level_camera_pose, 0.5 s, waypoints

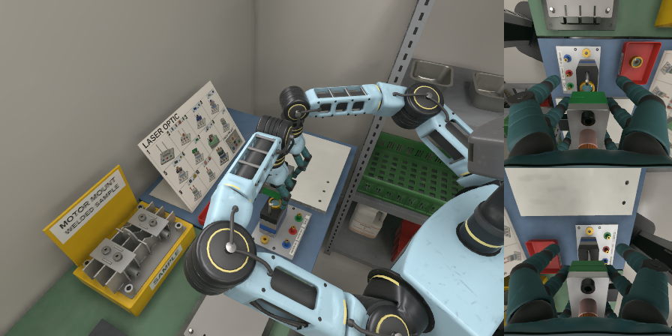R 105 621 601, 0 100 1, 89 0 -45, 78, tips 19 -47 131, 19 47 131, -19 33 132, -19 -33 132. L 50 619 492, 1 100 2, -89 0 45, 77, tips 18 47 131, 19 -47 131, -19 -33 132, -19 34 132. Base. Camera 825, 0 72 69, 100 0 0
R526655400500600501589500455078t500500500i500500500m500500500r500500500 L512655373501600502411500545077t500500500i500500500m500500500r500500500 B500500500

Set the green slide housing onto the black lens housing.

R525658397501600500590499456078t500500499m500477495r500523495 L511658370500600500411500545078t500501501m500523495r500477495
